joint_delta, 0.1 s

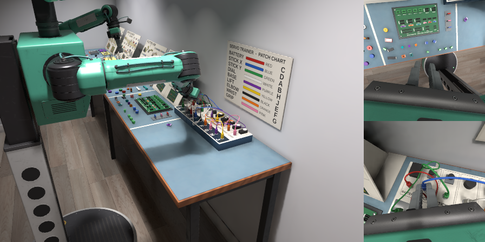R joints 91 7 -117 80 -135 40 -101, 735 91 94, 64 31 -70, 44 -90 0, 10. L joints 121 88 -96 126 -70 95 -157, 410 397 343, 13 -21 -97, -33 -93 16, 19. Torso joints 693. Base. Camera 27 -1152 669, 40 80 -44, 90 -44 0

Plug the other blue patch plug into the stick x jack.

R496500499499496499502490 B500500500
